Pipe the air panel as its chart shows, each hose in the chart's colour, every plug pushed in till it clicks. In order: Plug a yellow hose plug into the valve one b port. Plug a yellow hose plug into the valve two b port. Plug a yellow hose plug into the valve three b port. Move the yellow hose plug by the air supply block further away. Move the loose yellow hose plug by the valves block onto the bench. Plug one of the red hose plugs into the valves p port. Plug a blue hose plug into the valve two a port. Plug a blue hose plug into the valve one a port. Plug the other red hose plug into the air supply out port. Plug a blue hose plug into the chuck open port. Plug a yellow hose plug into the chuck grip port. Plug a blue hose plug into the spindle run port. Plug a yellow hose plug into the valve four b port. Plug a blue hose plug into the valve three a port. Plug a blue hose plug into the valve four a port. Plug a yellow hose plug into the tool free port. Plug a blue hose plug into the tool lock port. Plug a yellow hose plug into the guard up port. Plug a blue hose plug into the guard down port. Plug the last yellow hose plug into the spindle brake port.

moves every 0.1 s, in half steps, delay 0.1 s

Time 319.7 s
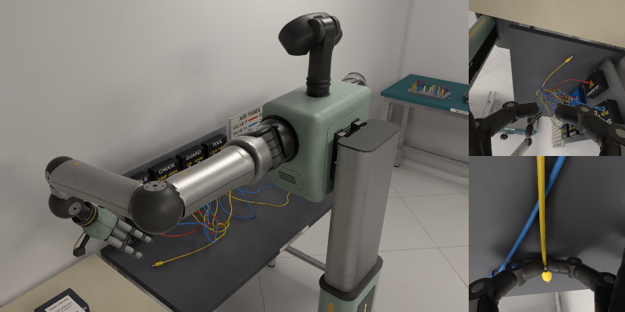C528 R588768698518592535419494558002t500488629i523597634m500507631r477599632e617641656 L419687483531582548416500555017t500518628i523400631m500484631r477400631e463617415

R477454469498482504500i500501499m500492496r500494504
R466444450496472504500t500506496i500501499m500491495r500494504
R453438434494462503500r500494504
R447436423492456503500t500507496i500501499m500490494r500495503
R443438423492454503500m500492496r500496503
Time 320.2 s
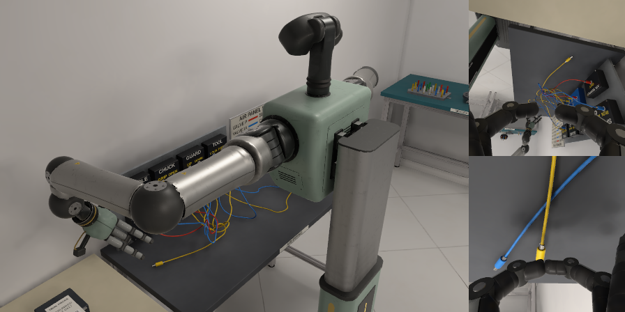C528 R579755685507594534407493536000t500490627i523592638m500504629r477591638e627634653 L419687483531582548417500555017t500518628i523400631m500484631r477400631e463617415

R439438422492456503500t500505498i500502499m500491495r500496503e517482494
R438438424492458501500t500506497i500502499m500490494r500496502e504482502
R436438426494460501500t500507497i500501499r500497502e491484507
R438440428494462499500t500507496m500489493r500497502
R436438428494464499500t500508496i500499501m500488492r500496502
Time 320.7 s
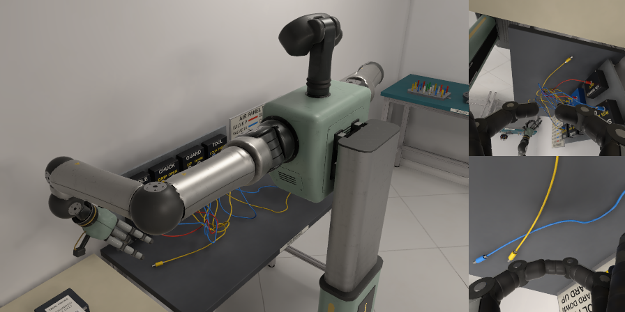C528 R559736663491596527400493494000t500491628i523589640m500503629r477585642e630629652 L419687483531582548416500555017t500518628i523400631m500484631r477400631e463617415

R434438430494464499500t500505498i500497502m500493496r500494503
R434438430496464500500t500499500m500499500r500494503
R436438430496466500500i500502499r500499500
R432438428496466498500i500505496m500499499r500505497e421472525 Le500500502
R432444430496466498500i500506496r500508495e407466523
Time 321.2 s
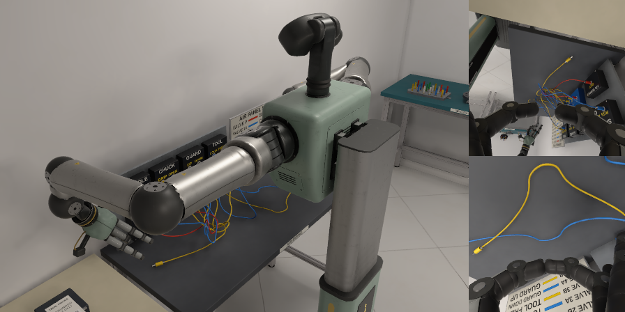C528 R542721645485597520407492464000t500489628i523589640m500504630r477579645e619626657 L419687483531582548417500555017t500518628i523400631m500484631r477400631e463617415

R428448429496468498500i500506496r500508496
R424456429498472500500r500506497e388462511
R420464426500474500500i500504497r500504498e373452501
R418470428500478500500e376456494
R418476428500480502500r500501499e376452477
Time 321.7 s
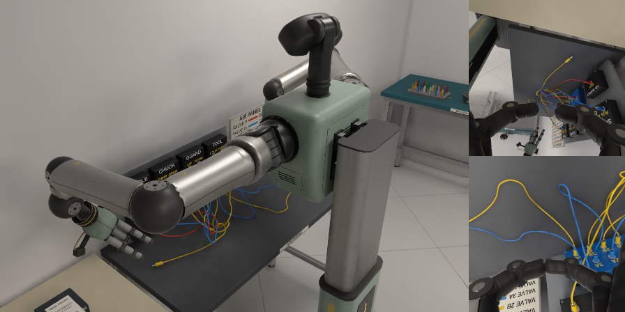C528 R521709626481597514420493440000t500489628i523594636m500504630r477589639e590615661 L419687483531582548416500555017t500518628i523400631m500484631r477400631e463617415

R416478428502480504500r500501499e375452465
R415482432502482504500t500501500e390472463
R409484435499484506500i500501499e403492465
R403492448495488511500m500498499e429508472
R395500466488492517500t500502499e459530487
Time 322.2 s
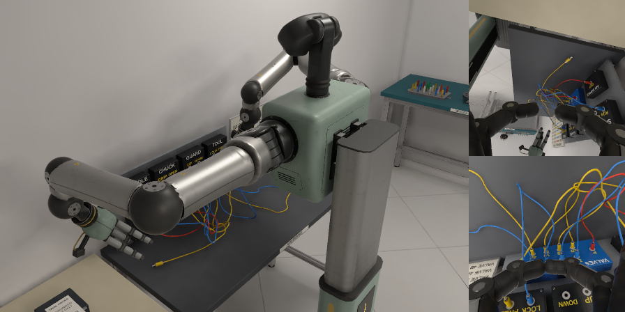C528 R496704607476596511431491428000t500489628i523594636m500504630r477590638e559606652 L419687483531582548416500555017t500518628i523400631m500484631r477400631e463617415

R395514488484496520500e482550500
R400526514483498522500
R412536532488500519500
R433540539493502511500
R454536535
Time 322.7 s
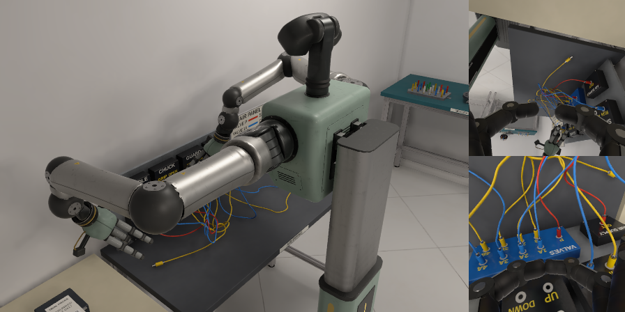C528 R469710608461592499436472429000t500490628i523593637m500504630r477590638e552617651 L419687483531582548417500555017t500518628i523400631m500484631r477400631e463616415

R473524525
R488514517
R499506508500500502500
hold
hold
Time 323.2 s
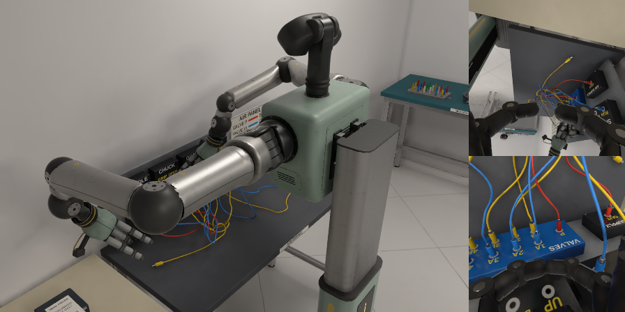C528 R462715612460592498436471429000t500490628i523593637m500504630r477590638e551623651 L419687483531582548416500555017t500518628i523400631m500484631r477400631e464616415

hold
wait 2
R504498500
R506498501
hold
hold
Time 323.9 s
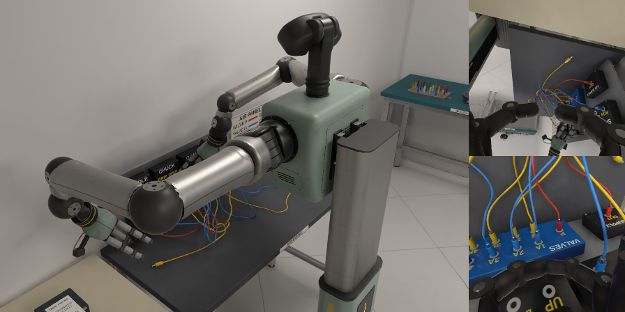C528 R463715612460592498436471429000t500490628i523593637m500504630r477590638e551623651 L419687483531582548417500555017t500518628i523400631m500484631r477400631e464616415

hold
Rt500501499i500504497m500499499r500501499
Rt500497500i500507494m500505500r500506496
Rt500493501i500507494m500510501r500510493
Rt500492501i500507494m500511501r500511492
Rt500495501
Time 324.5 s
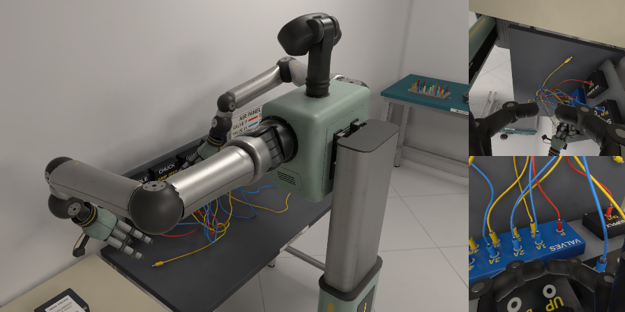C528 R463715612460592498436471429004t500487628i523596635m500509630r477596635e551623651 L419687483531582548416500555017t500518628i523400631m500484631r477400631e464616415

Ri500506495
Rt500499500m500501500
Ri500503497
R508490497
R518474488
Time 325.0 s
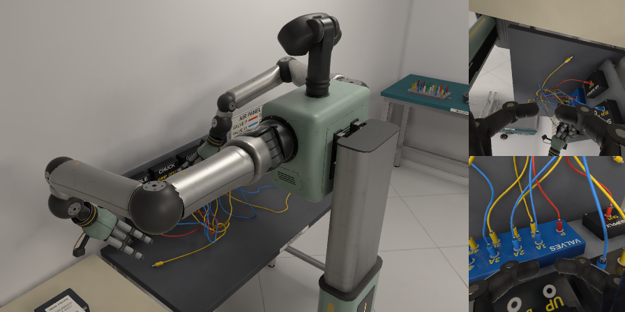C528 R463715612460592498436471429016t500482629i523602630m500516631r477602629e551623651 L419687483531582548416500555017t500518628i523400631m500484631r477400631e464616415

R541458491502506500500i500503497e519472508
R574450503502516500500e540462517
R598458525504528498500e560462523
R609476551504536496500
R609494567507540495500
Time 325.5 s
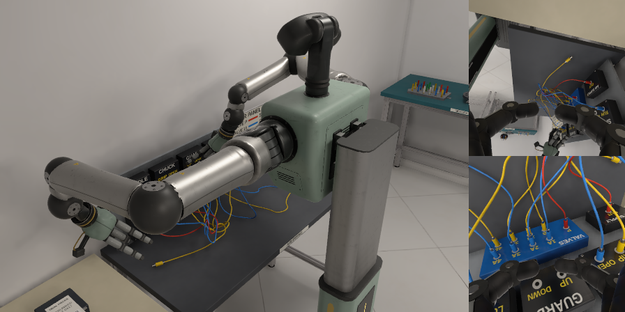C528 R477706613460591505428472436016t500482629i523600631m500516631r477602629e561615655 L419687483531582548417500555017t500518628i523400631m500484631r477400631e464616415

R606502575507542495500
R606506577505544495500e569494514
R608506575505544495500e575496513
R606506573505542495500e575500509
R606510573505542493500e570502504
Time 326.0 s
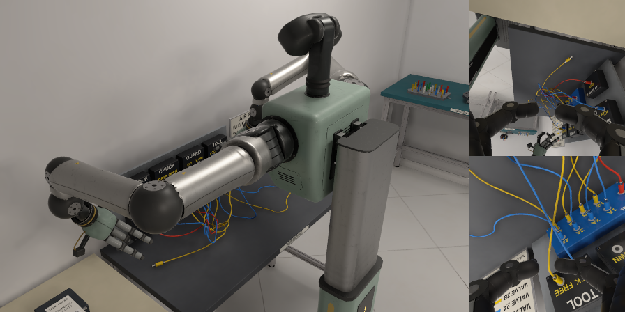C528 R506706633469592523408477468016t500482629i523600631m500516631r477602629e582614660 L419687483531582548416500555017t500518628i523400631m500484631r477400631e463616415

R606514575505542493500e568494500
R606520575505542493500e569496498
R602528572503540492500e569508496
R601538570503540492500e567520494
R597550568503538492500e565534492
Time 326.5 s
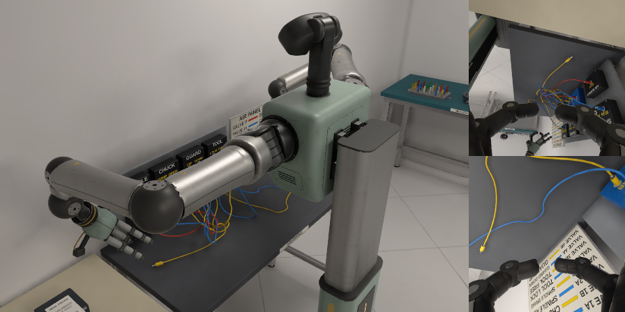C528 R534711654486593535402483505016t500482629i523600631m500516631r477602629e603614660 L419687483531582548416500555017t500518628i523400631m500484631r477400631e463616415

R591562565503536494500
R587572563501534494500
R586576558501534494500
R584576558501534494500
R584578558501532494500e527538491
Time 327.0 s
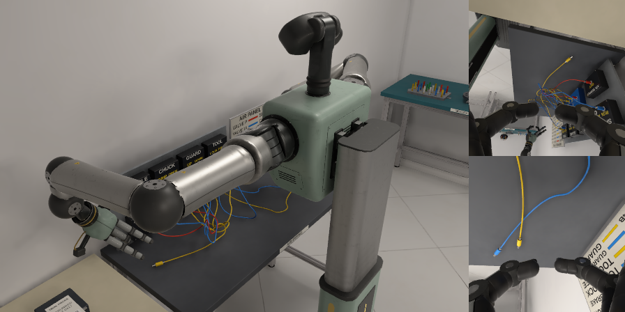C528 R559728671505592538408489538016t500482629i523600631m500516631r477602629e618624657 L419687483531582548416500555017t500518628i523400631m500484631r477400631e463616415

R582580558500530496500
R580586554500530496500
R563584544500524496500
R543582529500516498500e477536503
R520566514500510500500e482536502
